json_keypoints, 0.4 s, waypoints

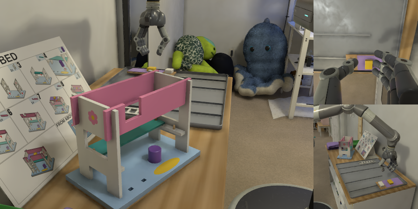R 672 -309 132, 0 11 -99, 99 -10 -1, 42, tips 0 -34 176, 30 31 178, 0 31 179, -30 31 178. Base. Camera 415 999 429, 16 -91 -39, -98 -18 1
{"arm": {"points": [671.3, -321.3, 251.1, 641.0, -305.5, 132.1, 702.2, -311.7, 131.5], "thumb": [0.0, -33.7, 175.8], "index": [30.3, 31.5, 178.4], "middle": [0.0, 31.1, 178.5], "ring": [-30.3, 31.5, 178.2]}, "base": [0.0, 0.0, 0.000]}

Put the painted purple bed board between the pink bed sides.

{"arm": {"points": [683.2, -379.7, 219.1, 653.0, -363.7, 100.0, 714.6, -368.0, 99.8], "thumb": [0.0, -33.8, 175.7], "index": [30.3, 32.0, 178.3], "middle": [0.0, 31.2, 178.5], "ring": [-30.3, 32.0, 178.2]}}
